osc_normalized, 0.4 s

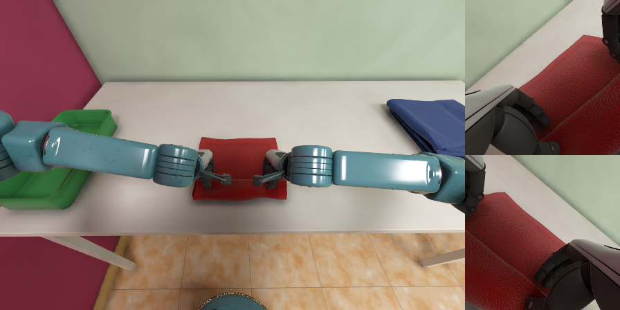R 464 -105 836, -3 9 -100, 100 0 -3, 27, tips 15 25 124, 21 67 125, 4 67 125. L 466 67 835, -3 -9 -100, -100 0 3, 26, tips 15 -26 124, 21 -67 126, 4 -67 125. Base. Head 0 50. Camera 172 0 1292, 64 0 -77, 0 -100 0

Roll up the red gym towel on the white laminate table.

[-0.028, 0.000, 0.110, -0.002, -0.093, 0.000, 0.41, 0.001, 0.006, 0.004, 0.000, 0.009, 0.000, 0.000, 0.008, 0.000, -0.029, -0.001, 0.113, 0.012, -0.101, -0.002, 0.42, -0.001, 0.008, 0.000, 0.000, -0.009, 0.000, 0.000, -0.009, 0.000, 0.000, 0.000, 0.000, 0.000, 0.000]
